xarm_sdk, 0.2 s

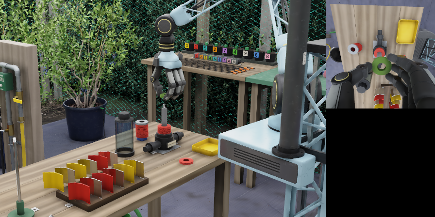R 659 13 243, 0 0 -100, -99 -12 0, 49, tips 0 -34 175, 30 26 177, 0 38 178, -30 26 177. Camera -770 1302 745, 72 -64 -28, -66 -75 0
arm.set_servo_cartesian([658.6, 12.8, 243.5, -179.9, -0.1, -83.3])
arm.set_gripper_position(274)
arm.move_thumb(0.0, -34.1, 175.4)
arm.move_index(30.3, 25.9, 176.8)
arm.move_middle(0.0, 38.4, 178.3)
arm.move_ring(-30.3, 25.6, 176.9)

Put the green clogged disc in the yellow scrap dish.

arm.set_servo_cartesian([625.9, -17.7, 246.8, -180.2, 0.0, -102.2])
arm.set_gripper_position(193)
arm.move_thumb(0.0, -25.5, 172.9)
arm.move_index(30.3, 24.8, 176.5)
arm.move_middle(0.0, 28.7, 176.6)
arm.move_ring(-30.3, 25.9, 176.9)
